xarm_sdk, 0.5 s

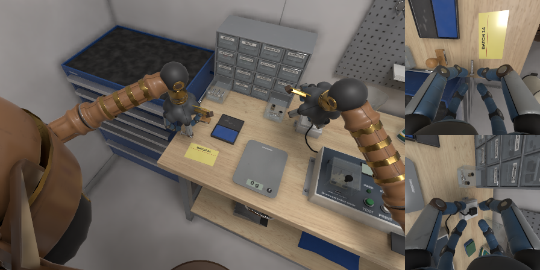R 783 -67 1079, 61 14 -78, 59 -74 32, 49, tips 0 -34 179, 35 0 179, 0 35 179, -35 0 179. L 588 341 980, 17 3 -98, -68 -72 -14, 38, tips 0 29 179, 28 0 179, 0 -29 179, -29 0 179. Camera 104 34 1668, 54 26 -80, 43 -90 0
right.set_servo_cartesian([783.0, -67.5, 1079.0, 157.5, -32.3, 51.2])
right.set_gripper_position(215)
right.move_thumb(0.0, -34.5, 179.4)
right.move_index(34.9, 0.2, 179.1)
right.move_middle(-0.3, 34.5, 178.9)
right.move_ring(-34.6, 0.4, 178.9)
left.set_servo_cartesian([588.5, 340.7, 979.6, -171.7, -5.7, -44.1])
left.set_gripper_position(167)
left.move_thumb(0.0, 29.3, 179.0)
left.move_index(28.3, 0.0, 178.6)
left.move_middle(0.0, -28.7, 178.8)
left.move_ring(-28.7, 0.0, 178.8)

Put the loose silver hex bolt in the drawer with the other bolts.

right.set_servo_cartesian([783.3, -67.4, 1078.8, 157.5, -32.3, 51.2])
right.move_thumb(0.0, -34.6, 179.4)
right.move_index(35.0, 0.3, 179.1)
right.move_middle(-0.3, 34.7, 178.8)
right.move_ring(-34.7, 0.4, 178.8)
left.set_servo_cartesian([602.9, 345.5, 927.8, -177.8, -1.1, -44.6])
left.set_gripper_position(169)
left.move_thumb(0.0, 29.1, 178.9)
left.move_index(28.7, 0.0, 179.4)
left.move_middle(0.0, -28.4, 179.4)
left.move_ring(-28.4, 0.0, 179.4)
